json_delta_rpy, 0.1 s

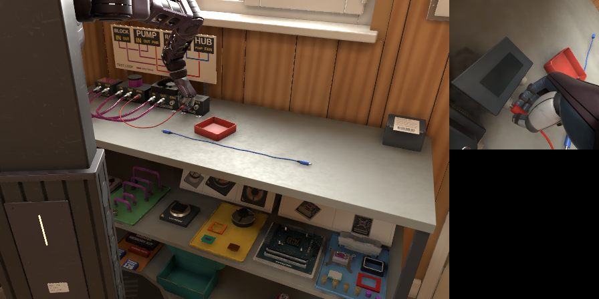R 508 -312 41, 14 31 -94, -49 -80 -34, 8, tips 13 28 105, 20 48 105, 5 48 105, -8 36 47, -18 35 43. Base. Camera -860 -329 592, 87 -9 -48, -10 -100 2

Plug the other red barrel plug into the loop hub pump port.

{"arm": {"position": {"x": 1.5, "y": -0.7, "z": 0.9}, "grip": 0.00, "thumb": {"thumb_x": 1.2, "thumb_y": 4.9, "thumb_z": -1.9}, "middle": {"middle_x": -0.9, "middle_y": -1.5, "middle_z": -1.0}}}
